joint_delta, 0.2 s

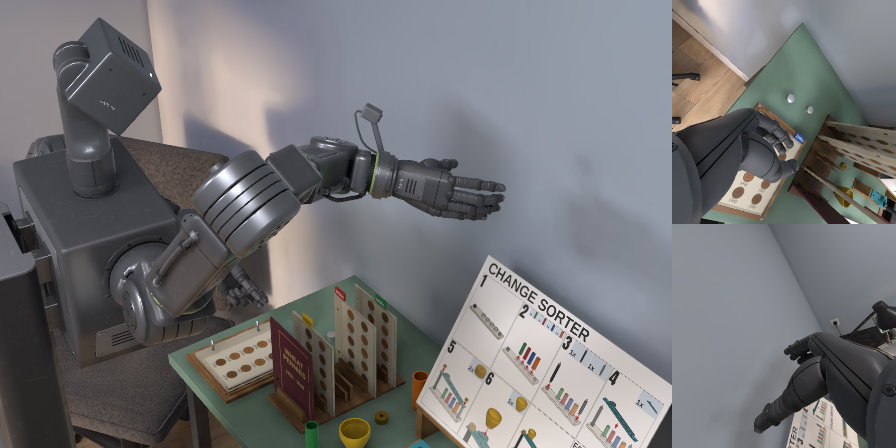R joints -7 142 24 134 -127 76 12, 508 -283 1395, 96 9 -27, 11 -99 5, 81, tips 13 -10 103, 18 89 104, 3 90 105, -11 90 102, -24 88 86. L joints -7 62 -31 96 108 -28 64, 398 266 853, 20 -96 -21, -44 -28 85, 15, tips 13 -26 104, 20 -53 105, 5 -53 105, -8 -34 55, -18 -33 50. Torso joints 829. Base. Camera -261 -1368 2208, 38 74 -56, 89 -46 -2

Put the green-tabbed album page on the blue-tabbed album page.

L483412572457561481318500t500499500i500500500m500500500r500499499l500500500 B500500500
